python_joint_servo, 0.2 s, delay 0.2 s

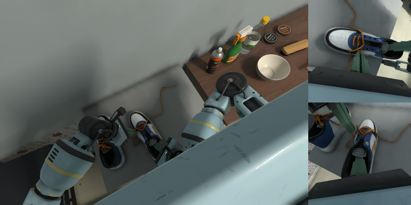R joints 92 21 -101 136 -160 95 93, 376 -6 85, 65 25 -72, 35 -93 0, 0. L joints 108 27 -96 89 -70 70 -32, 478 43 95, -24 -38 -89, -97 2 25, 3. Torso joints 441. Base. Camera 307 -37 744, 33 -11 -94, -59 -80 -11
right.servo_j([1.613, 0.373, -1.757, 2.372, -2.792, 1.653, 1.620])
right.gripper.move(0.000)
left.servo_j([1.878, 0.472, -1.668, 1.553, -1.221, 1.221, -0.556])
left.gripper.move(0.003)
torso.move(0.441)
base.move(0.000, 0.000, 0.000)

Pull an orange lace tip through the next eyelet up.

right.servo_j([1.610, 0.371, -1.759, 2.371, -2.795, 1.652, 1.621])
left.servo_j([1.877, 0.472, -1.668, 1.552, -1.221, 1.221, -0.557])
left.gripper.move(0.006)
